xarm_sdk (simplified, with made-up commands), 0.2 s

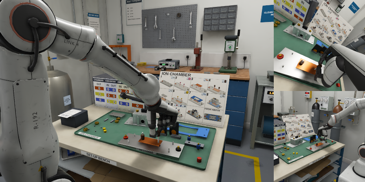R 566 -111 72, 1 0 -100, 98 -20 1, 3, tips 24 48 154, 26 82 157, 9 63 89, -15 60 80, -31 59 73. Base. Camera -169 -343 491, 88 40 -27, 40 -91 -3
arm.set_servo_cartesian([565.5, -111.1, 71.7, 179.5, 0.0, 78.4])
arm.set_gripper_position(19)
arm.move_thumb(24.5, 48.4, 154.1)
arm.move_index(25.9, 82.4, 156.9)
arm.move_middle(9.1, 63.1, 88.9)
arm.move_ring(-14.5, 60.2, 79.6)
arm.move_little(-31.2, 59.4, 72.5)
base.move(0.0, 0.0, 0.0)

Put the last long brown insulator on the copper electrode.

arm.set_servo_cartesian([565.2, -112.0, 67.1, 179.5, 0.0, 78.4])
arm.set_gripper_position(2)
arm.move_thumb(25.4, 52.0, 152.7)
arm.move_index(25.8, 78.9, 154.8)
arm.move_middle(9.0, 63.1, 88.8)
arm.move_ring(-14.9, 60.6, 79.2)
arm.move_little(-30.6, 59.4, 72.5)
